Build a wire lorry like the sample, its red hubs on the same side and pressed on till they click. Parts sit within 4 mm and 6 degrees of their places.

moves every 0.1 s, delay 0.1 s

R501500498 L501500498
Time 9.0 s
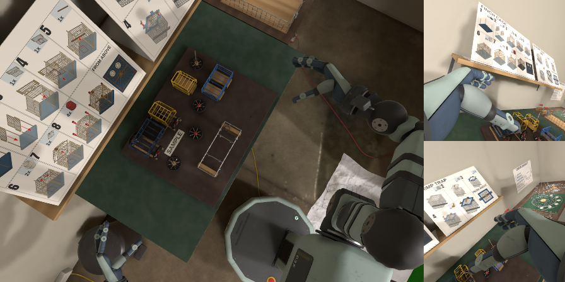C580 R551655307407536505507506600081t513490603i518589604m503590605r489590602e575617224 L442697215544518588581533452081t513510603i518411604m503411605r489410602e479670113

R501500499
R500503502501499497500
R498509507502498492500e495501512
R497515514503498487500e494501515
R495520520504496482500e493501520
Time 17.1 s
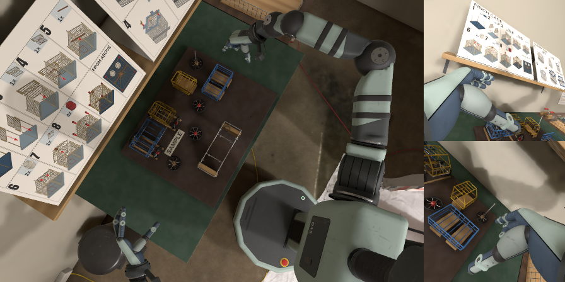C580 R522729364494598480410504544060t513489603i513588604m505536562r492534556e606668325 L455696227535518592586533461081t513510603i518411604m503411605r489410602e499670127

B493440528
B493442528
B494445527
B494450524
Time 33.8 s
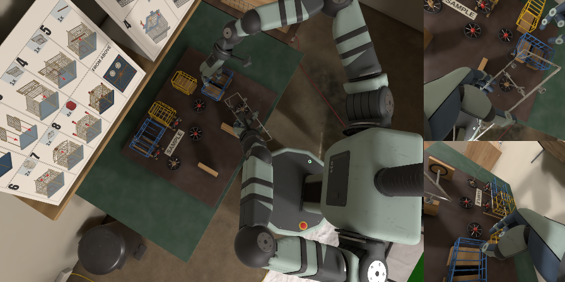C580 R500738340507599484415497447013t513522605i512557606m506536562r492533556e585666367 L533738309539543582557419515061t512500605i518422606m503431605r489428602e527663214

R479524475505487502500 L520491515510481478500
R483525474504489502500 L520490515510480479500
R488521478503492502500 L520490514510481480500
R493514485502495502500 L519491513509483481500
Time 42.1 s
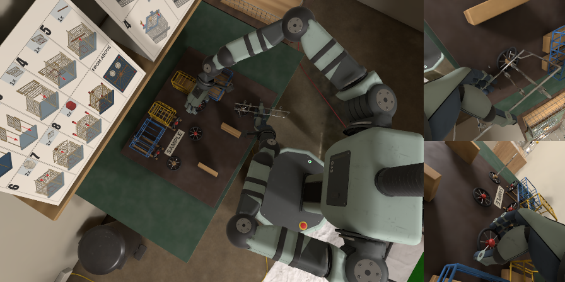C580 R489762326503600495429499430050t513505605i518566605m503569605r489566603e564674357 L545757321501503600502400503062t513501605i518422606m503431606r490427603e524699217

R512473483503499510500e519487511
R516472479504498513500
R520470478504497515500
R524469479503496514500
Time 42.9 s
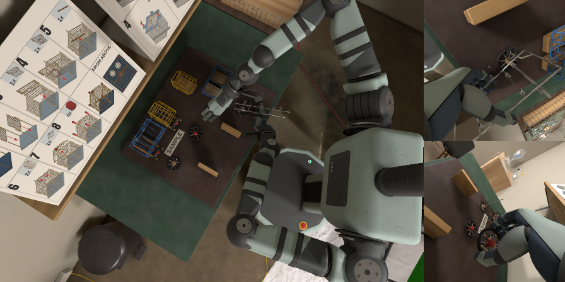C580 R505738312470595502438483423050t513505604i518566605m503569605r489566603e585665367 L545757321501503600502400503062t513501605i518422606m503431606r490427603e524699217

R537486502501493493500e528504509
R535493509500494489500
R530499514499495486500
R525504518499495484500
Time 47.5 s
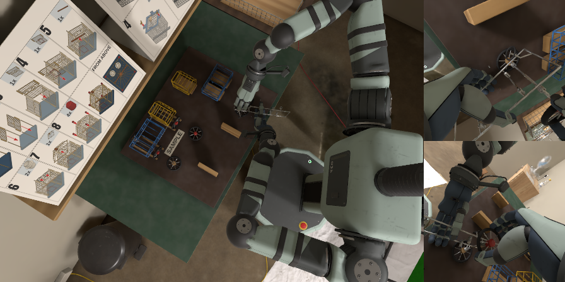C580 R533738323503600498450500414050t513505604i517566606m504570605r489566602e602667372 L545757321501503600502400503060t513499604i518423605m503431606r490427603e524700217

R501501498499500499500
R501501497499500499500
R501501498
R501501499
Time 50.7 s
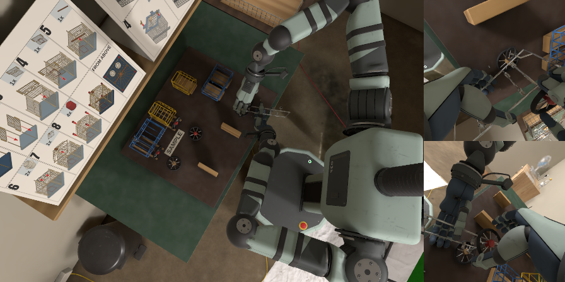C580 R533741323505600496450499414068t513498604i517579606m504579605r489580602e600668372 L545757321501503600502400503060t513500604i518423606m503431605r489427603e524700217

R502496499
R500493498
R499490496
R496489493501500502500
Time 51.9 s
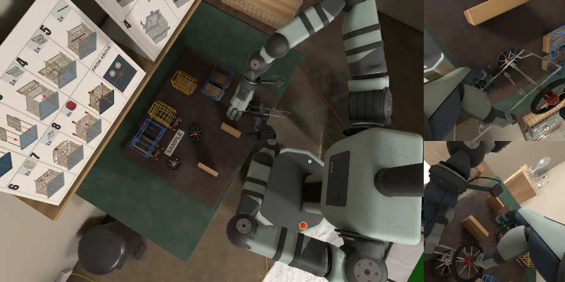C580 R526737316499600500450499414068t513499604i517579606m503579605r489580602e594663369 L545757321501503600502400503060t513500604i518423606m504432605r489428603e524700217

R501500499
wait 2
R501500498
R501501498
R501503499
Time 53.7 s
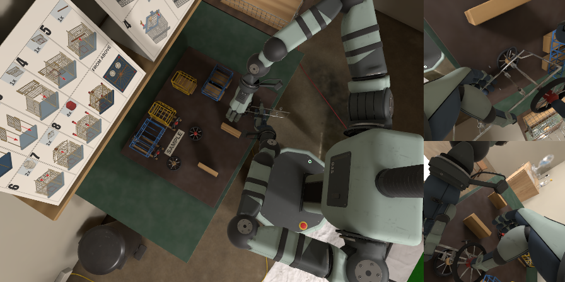C580 R526740316499600503450503414069t512497605i517579606m503579605r489580602e591662368 L545757321501503600502400503060t513500605i518423606m504431605r489428603e524700217

hold
Rt500506500
hold
R502500499498500500500
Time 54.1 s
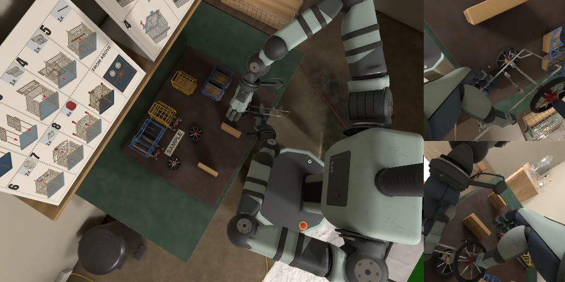C580 R526740316499600502450501414068t513499605i517579606m503579605r489580602e592662368 L545757322501503600502400503061t512500605i518423606m504431605r490428602e524700217

R502497499
R501492499499500501500
R500486498499500502500
R497484496500501505500t500498500
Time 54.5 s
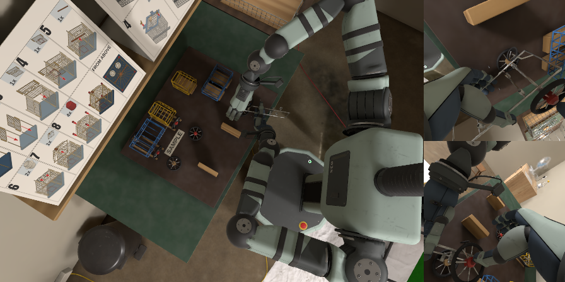C580 R526737316498600500450499414063t513503605i517579606m503579605r489580602e593662369 L545757322501503600502400503061t512500605i518423606m504431605r490428602e524700217

R493487494500502508500t500496500
R487493492500503511500t500496500
R480501489499504514500t500497500 Lt500486501
R474508486499505514500
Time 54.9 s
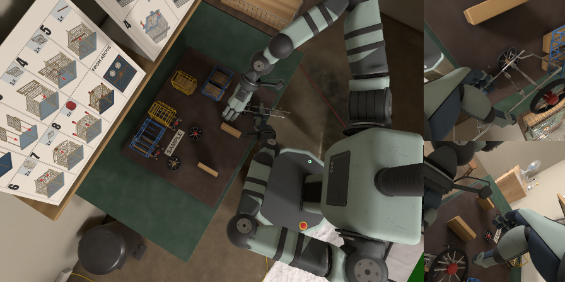C580 R521733313484599500447492416067t513500605i517579606m503579605r489580602e595662369 L545757322501503600502400503061t512500605i518423606m504431605r490428602e524700217

R471512485498506513500
R468517484497506509500
R466522484497507504500
R466526484497507498500
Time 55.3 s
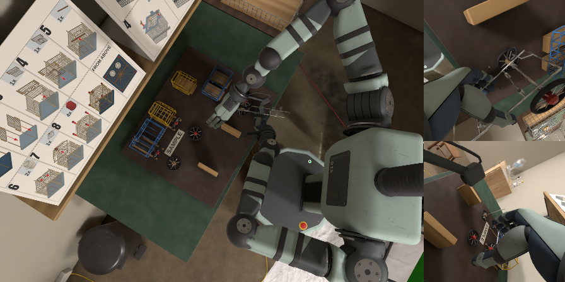C580 R504741306469595499441480422068t513499605i517579606m503579605r489580602e581665365 L545757322501503600502400503061t512500605i518423606m504431605r490428602e524700217

R468528485497506492500
R471527487496504489500
R476526489496504486500 Lt501486501m499504500
R481522491497503485500
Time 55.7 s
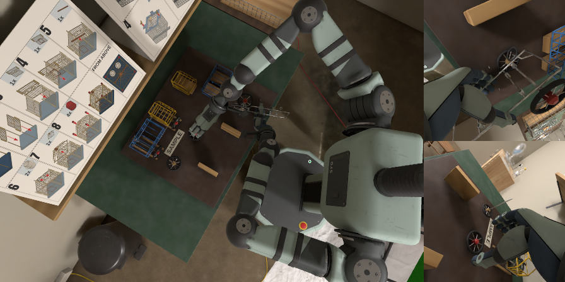C580 R493752301482598496433485427068t513499605i517579606m503579605r489580602e567668357 L545757321501503600502400503061t512500605i518423606m504431605r490428602e524700217

R485517493498502486500
R489513495498502489500
R494508497499501492500
R498504497500501496500
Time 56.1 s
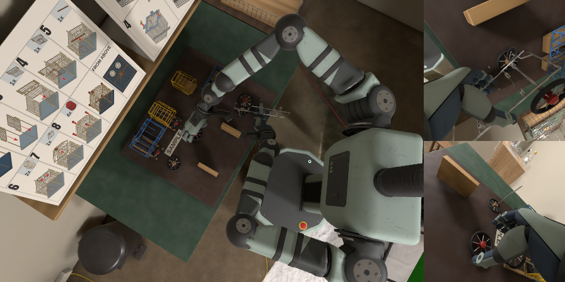C580 R487760299502600493429496430068t513499605i517579606m503579605r489580602e555673348 L545757322501503600502400503061t513500605i518423606m503431606r490428602e524700217

hold
R501500499500500500500
hold
R501499499
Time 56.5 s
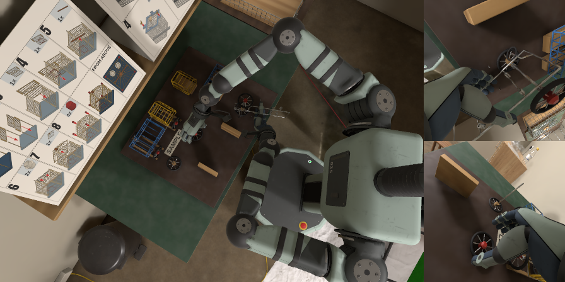C580 R486760298504600492429498430068t513499605i517579606m503579605r489580602e554673346 L545757322501503600502400503061t513500605i518423606m503431606r490428602e524700217

R501500499 L501498498
R501503499 L501495498
R500506499501500500500 L501490497
R500509499501499499500 L502484495
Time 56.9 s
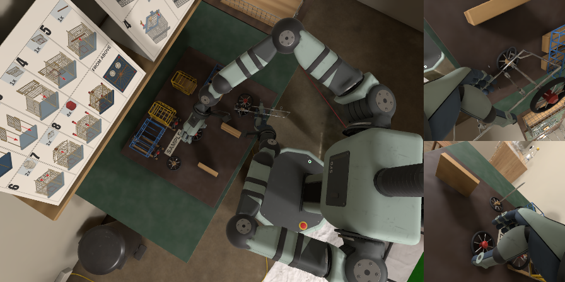C580 R486762299505600493429498430068t513499605i517579606m503579605r489580602e553674345 L545755321501503600502400503061t513500605i518423606m503431606r490428602e524698217

R500510499501499499500e495512497 L505480487
R501510499 L508479477
R501507500 L511479467t499486501m501505500
R501504499 L514479459
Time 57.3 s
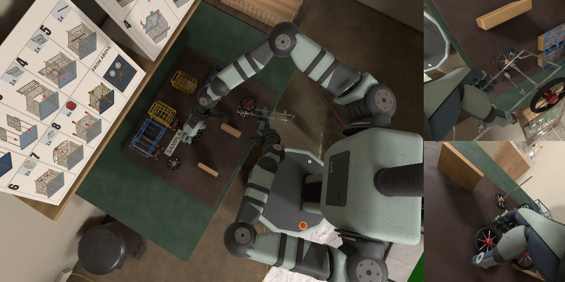C580 R486766299506600494429499429068t513499605i517579606m503579605r489580602e552678345 L548746312501503600502400503061t513500605i518423606m503431606r490428602e521691210

R501501498 L516480455
L516480455
L510480459
L501478465500499500500
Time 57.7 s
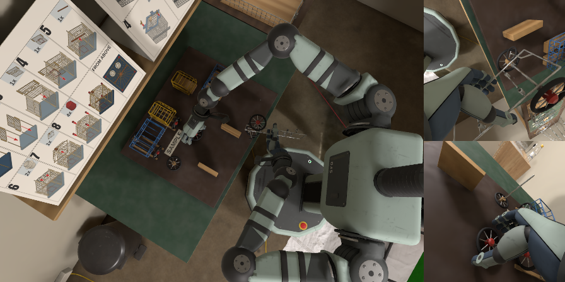C580 R486767298506600494429499429068t513499605i517579606m503579605r489580602e552678345 L554737293501503600502400503061t513500605i518423606m503431606r490428602e520683195

L488476472500497500500
L474475481500496500500e508480463
L464475487500495500500t498486501
L459478489500494500500
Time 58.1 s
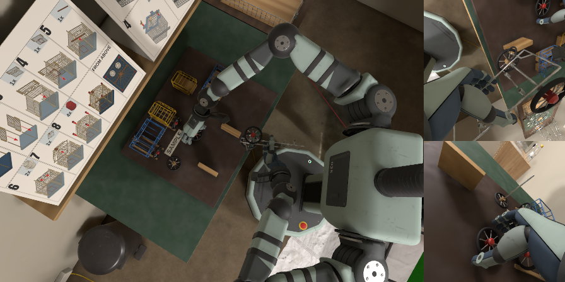C580 R486767299506600494429499429068t513499605i517579606m503579605r489580602e552678345 L546728284496503600501400503061t513500605i518423606m503431606r490428602e523675183

L456481490500494500500
L454484490500494500500
L453486490500494500500
L453489489500494500500e505502487
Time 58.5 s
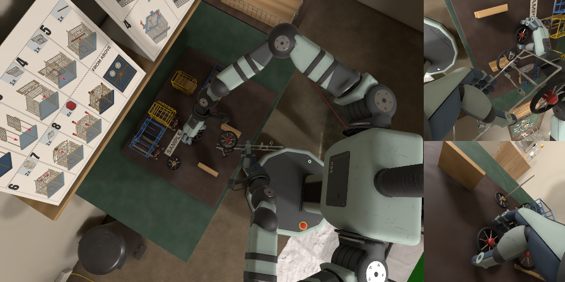C580 R486767299506600494429499429068t513499605i517579606m503579605r489580602e552678345 L525720280487503599501400503061t513500605i518423606m503431606r490428602e527669171

L453492489500493500500e503504491
L452494489500493500500e501504497
L452496489500493501500
L452498489500493500500
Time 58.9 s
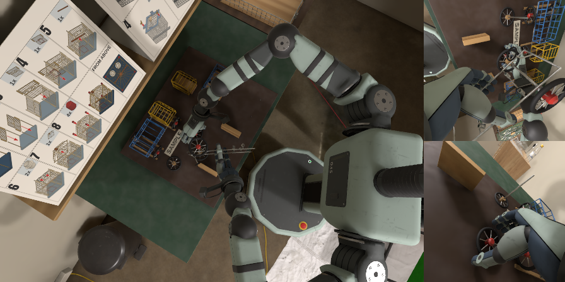C580 R486767299506600494429499429068t513499605i517579606m503579605r489580602e552678345 L503717275477504597500400504061t513500605i518423606m503431606r490428602e529670166

L452500489500493500500
L453503489500493500500
L453507489500494500500
L453509490500494500500
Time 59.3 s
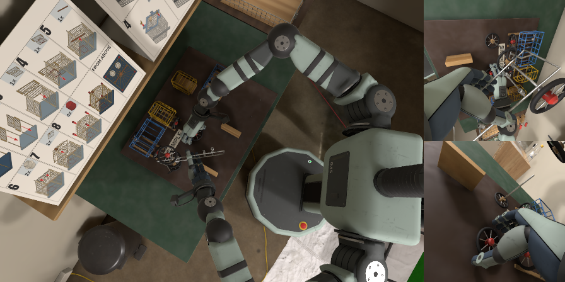C580 R486767299506600494429499429068t513499605i517579606m503579605r489580602e552678345 L481718271467504594499400504061t513500605i518423606m503431606r490428602e529671167

L454510490500493500500
L456514490499493500500
L459517490500494501500
L463518491500495501500
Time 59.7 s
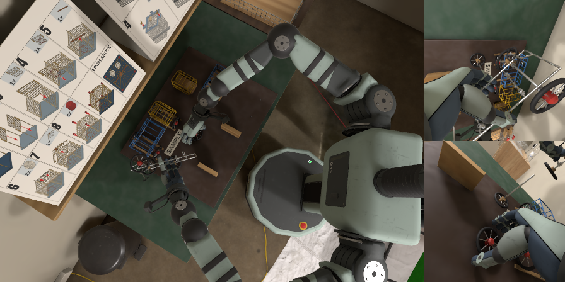C580 R486767299506600494429499429068t513499605i517579606m503579605r489580602e552678345 L460723267458505591499400504061t513500605i518423606m503431606r490428602e525675174

L471516492500495500500
L481510495
L491505497500498500500
L498501498
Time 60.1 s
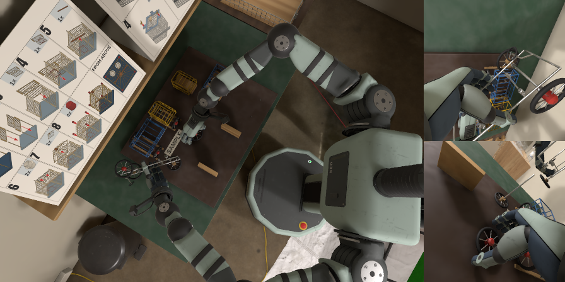C580 R486767299506600494429500429068t513499605i517579606m503579605r489580602e552678345 L448730264454504589498400504061t513500605i518423606m503431606r490428602e523680180

hold
hold
R501500499
Rt500502500i500498500m500497500r500496500
Rt500504500i500496500m500495500r500495500
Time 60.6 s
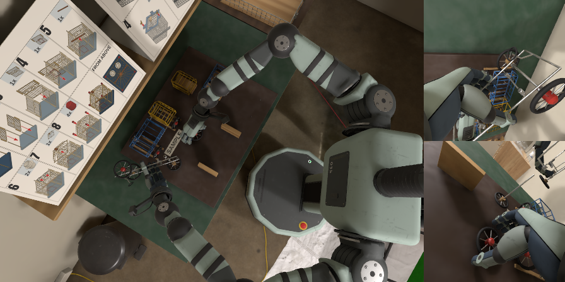C580 R486767299506600494429499429067t513499605i517579606m503579605r489579602e552678345 L447730264453505588498400504061t513500605i518423606m503431606r490428602e522680181

Rr500495500
Rt500503500i500496500m500495500r500495500
Rt500503500i500496500m500495500r500495500 Lt500486501m500505499
Rt500503500m500495500r500495500
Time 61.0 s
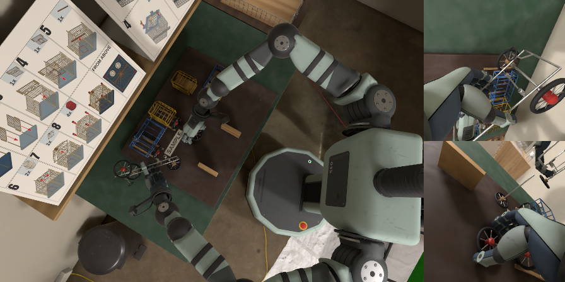C580 R486767299506600494429499429058t513503605i517574606m503573605r489573602e552678345 L447730264453505588498400504061t513500605i518423606m503431606r490428602e522680181

Rt500503500i500496500m500495500r500495500
Rt500499500i500496500m500499500r500495500
Ri500496500r500495500
Ri500496500m500501500r500495500
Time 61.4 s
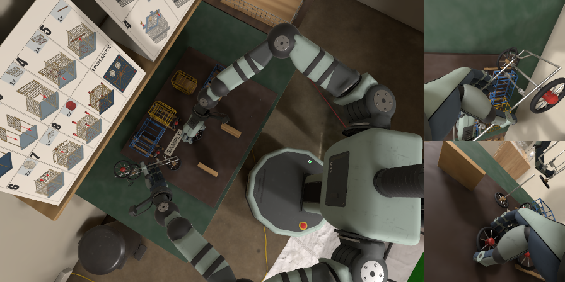C580 R486767299506600494429499429054t513504605i517570606m503571606r489567602e552678345 L447730264453505588498400504061t513500605i518423606m503431606r490428602e522680181

Rt500499500i500495500r500495500
Ri500495500r501500500
Ri500495500r500501500
Rt500504500i500499499m500499499r500499500
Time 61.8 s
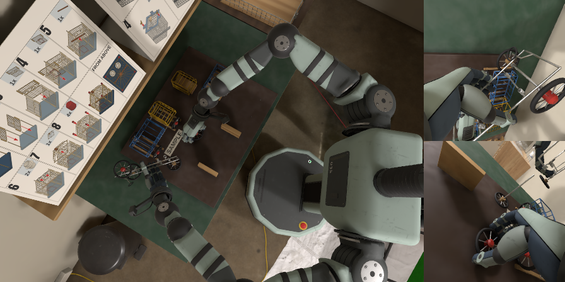C580 R486767299506600494429499429055t513501605i517565606m503571606r490564602e552678345 L447730264453505588498400504061t513500605i518423606m503431606r490428602e522680181

Rt500509500i500498499m500497499r500499500
Rt500511500i500497499
Ri500495500m500497500r500499500 L501500498
Ri500494500m500497500 L501501498
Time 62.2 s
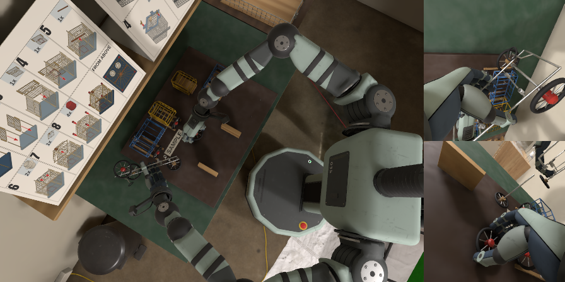C580 R486767299506600494429500429051t513504605i518566605m503569605r490565602e552678345 L447730264453505588498400504061t513500605i518423606m503431606r490428602e522680181

R501499499r500498499 L502502498
Ri500494499 L503503497500499501500
L503504497500498501500
L503505498
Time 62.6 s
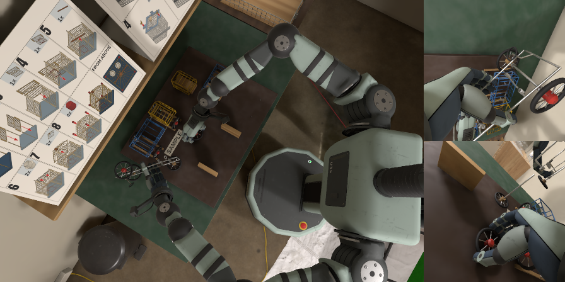C580 R486767299506600494429500429051t513503605i518565605m503569605r489564602e552678345 L448731263452504588499400504061t513500605i518423606m503431606r490428602e522681180

R501498499 L502504498
R501497499 L501504498
R501493499 L501504498
R501487499 L502505499
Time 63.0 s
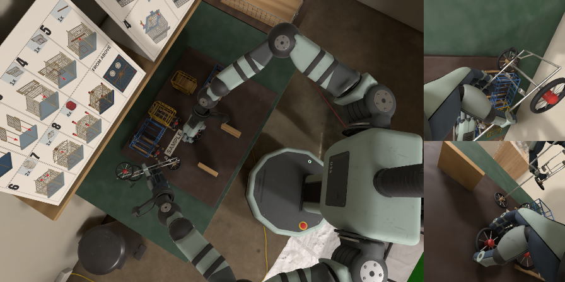C580 R486766299506600494429499429051t513503605i518565605m503568605r489564602e552678345 L448734263451504587499400504061t513500605i518423606m503431606r490428602e522682180

R501482498501500503500 L502507499
R500477495501501506500 L502510499
R499474493501501509500 L502514499
R497472491501501513500 L502519498
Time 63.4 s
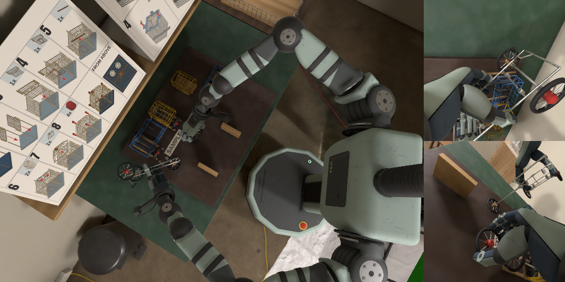C580 R485756297497600495429494430051t513503605i518565605m503568605r489564602e555671347 L448739263451504587499400504061t513500605i518423606m503431606r490428602e522685181

R495471488501501516500 L501521498
R493470485501501517500 L501521499
R490469480500501516500 L502519499
R487469476500500514500e497495494 L501515498
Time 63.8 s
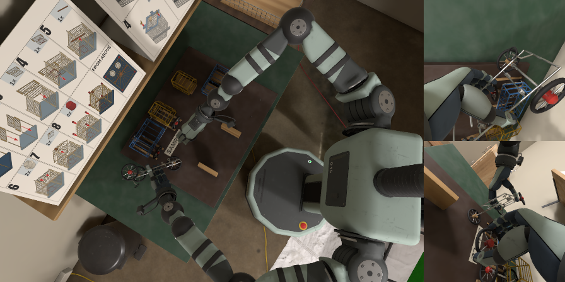C580 R481745292476597496431480431051t513503605i518565605m503568605r489564602e558667349 L448747263452504587499400504061t513500605i518423606m503431606r490428602e522690182

R484471473499500509500e491496487 L501511498
R483477472e486496480 L502508499
R482485473499500496500 L501506499
R483493475499499489500 L501507499
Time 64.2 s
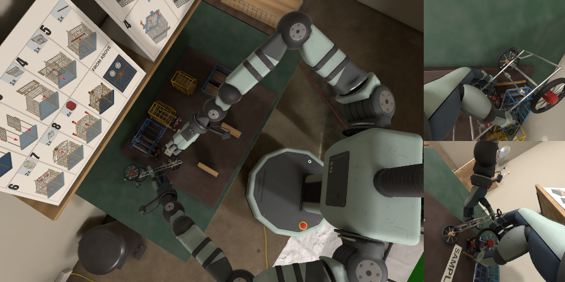C580 R473733281466594495433472431051t513503605i518565605m503568605r489564602e555664344 L448752263451504587499400504061t513500605i518423606m503431606r490428602e522693183

R485499479499499486500 L502507499
R488503483500499484500 L502507499
R491506487500499484500 L501506499
R493506489500500485500 L501504498
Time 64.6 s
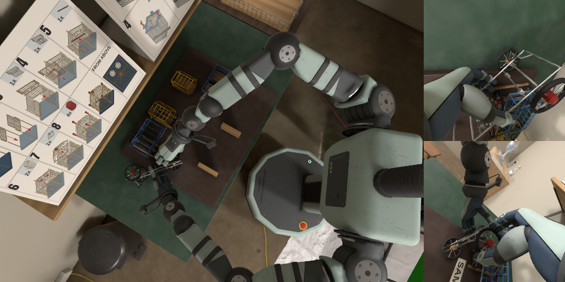C580 R467734272488599494429487430051t513503605i518565605m503568605r489564602e548664330 L448756263451504587499400504061t513500605i518423606m503431606r490428602e522695184

R495505492501500488500 L502502499
R497504495501500492500
R499502497500500496500 L502499499
hold
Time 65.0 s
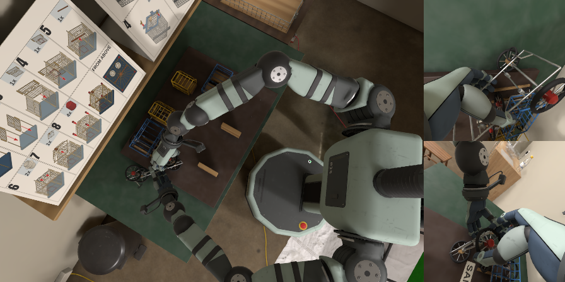C580 R465736270505600494428499430051t513503605i518565605m503568605r489564602e543667319 L448757263451504587499400504061t513500605i518423606m503431606r490428602e522696184

hold
hold
hold
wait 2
R503499499
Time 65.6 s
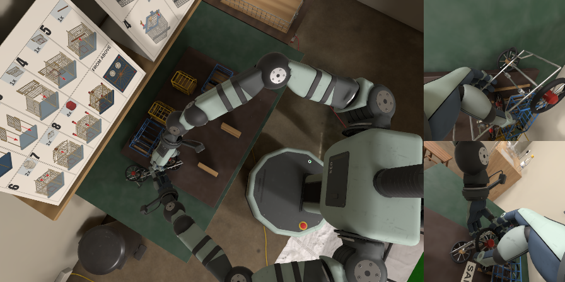C580 R465736270505600494428499430051t513503605i518565605m503568605r489564602e542668318 L448757263451504587499400504061t513500605i518423606m503431606r490428602e522696184

hold
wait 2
R501500499
R501501499501499499500
R502502498
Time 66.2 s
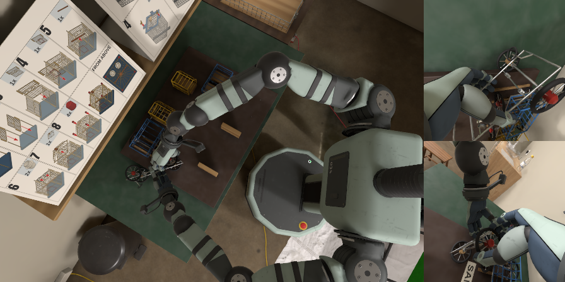C580 R465736270505600494428499430051t513503605i518565605m503568605r489564602e542668319 L448757263451504587499400504061t513500605i518423606m503431606r490428602e522696184

R501502497501500498500
R501502497
R502503497500499498500
R501503498
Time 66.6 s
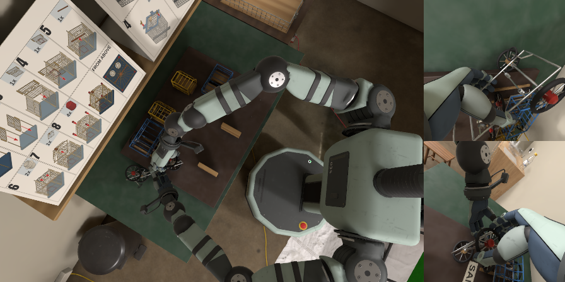C580 R465738269508600495429502430051t513503605i518565605m503568605r489564602e542669316 L448757263451504587499400504061t513500605i518423606m503431606r490428602e522696184

R501502499
R502501499501500500500
R502501499
R502501499
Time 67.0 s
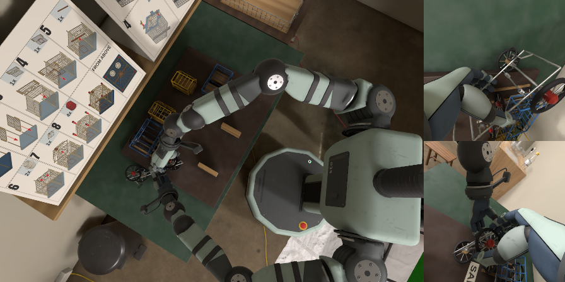C580 R465739269509599495430503429051t513503605i518565605m503568605r489564602e541670315 L448757263451504587499400504061t513500605i518423606m503431606r490428602e522696184

R502501499
R502501499
R502501499
R502501499
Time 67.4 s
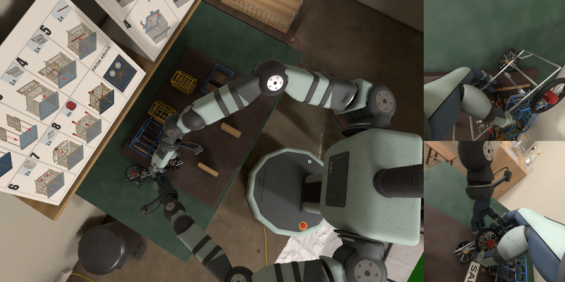C580 R465740269509599496430503429051t513503605i518565605m503568605r489564602e541670315 L448757263451504587499400504061t513500605i518423606m503431606r490428602e522696184

R502501499
R502502499
R502502499t499509500i499495499m501498499r501499501
R502502500
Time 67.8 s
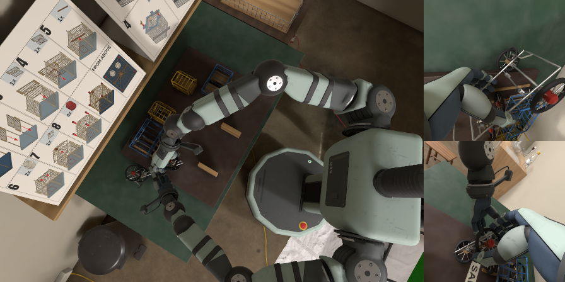C580 R465740269509599496430503429051t513503605i518565605m503568605r489564602e541671315 L448757263451504587499400504061t513500605i518423606m503431606r490428602e522696184

hold
R502500499
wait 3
Rt500505500i500497500m500499500
Rt500501500i500500501m500500501r500499500
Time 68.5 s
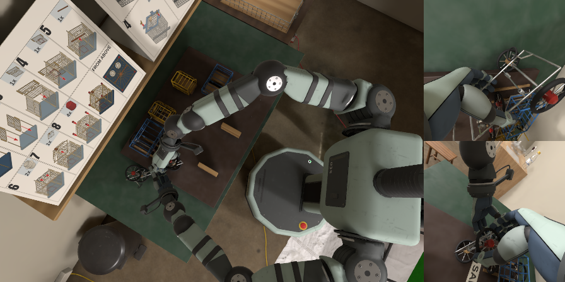C580 R465741269509599496430503429051t513503605i517565605m504568604r490565603e541671315 L448757263451504587499400504061t513500605i518423606m503431606r490428602e522696184

Rt500499500i500501500m500501500r500501500
hold
Rt500499500i500501499m500501499r500502500
Rt500499500i500502500m500502500r500502500
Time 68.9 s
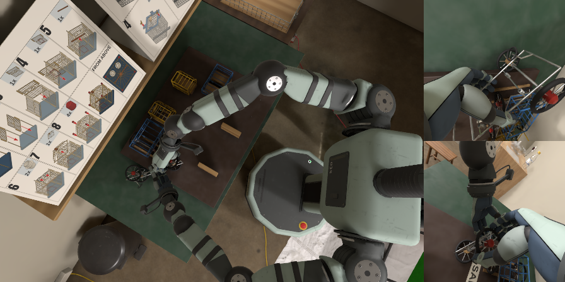C580 R465741269509599496430503429054t513502604i518566605m504569605r490565603e541671315 L448757263451504587499400504061t513500605i518423606m503431606r490428602e522696184

Rt500495500i500505500m500505500r500506500
Rt500494500i500511500m500509500r500510500 Lt498486501i499508501m501504499r499502500
Rt500497500i500511500m500508501r500512499
Rr500509499
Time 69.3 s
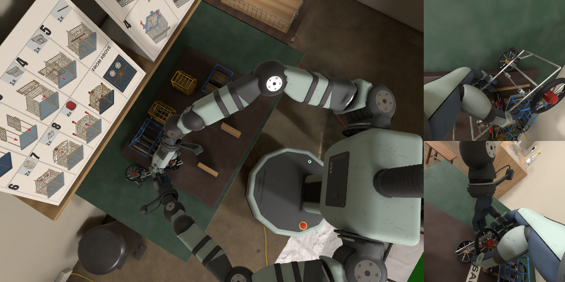C580 R465741269509599496430503429063t513497604i518572605m504574604r490571603e541671315 L448757263451504587499400504061t513500605i517423606m503431606r489428602e522696184

Rt500502500
Rt500502500
R502498500t500502500
R502496500
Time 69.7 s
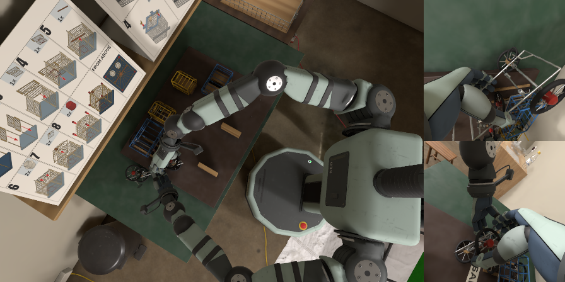C580 R465741269509599496430503429069t513498604i518579605m504579605r490580602e541671315 L448757263451504587499400504061t512500605i517423606m504431605r489428602e522696184

R501493499
R500490497
R497490495501500502500
R492491492502500504500
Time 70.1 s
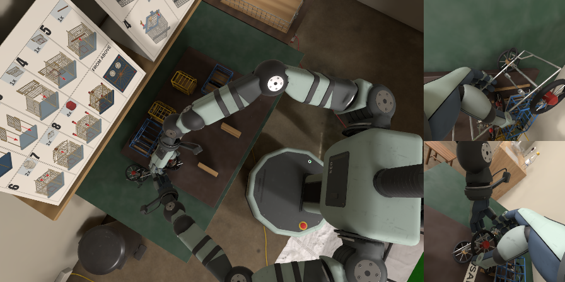C580 R465738268509600496430503429068t513499604i518579605m504579605r490580602e541670314 L448757263451504587499400504061t512500605i517423606m504431605r489428602e522696184

R489494490502500505500 Lt500486501r501503500
R488499489503500506500
R491502492502501505500
R496502495
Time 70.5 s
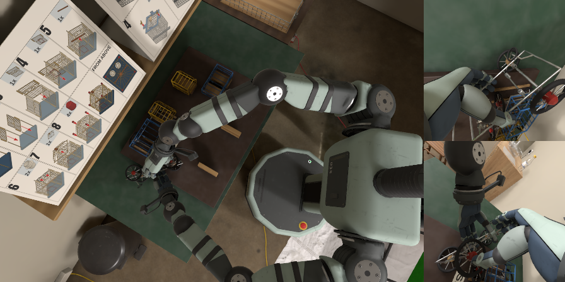C580 R459736264501600499429500429068t513499604i518579605m504579605r490580602e540670309 L448757263451504587499400504061t512500605i517423606m504431605r489428602e522696184

R500501498501500501500
hold
hold
hold
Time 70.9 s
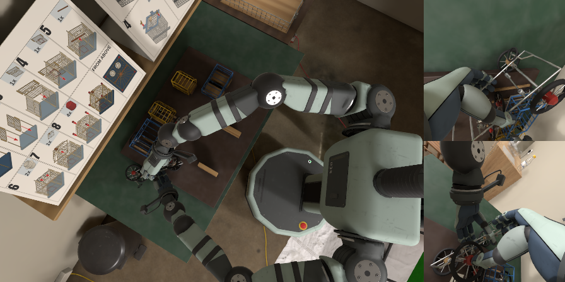C580 R458737264500600500429500429068t513499604i518579605m504579605r490580602e540671307 L448757263451504587499400504061t512500605i517423606m504431605r489428602e522696184

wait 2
R502500499
R502502499
R502503499 Lt501486501m500504500
R502504499500500501500
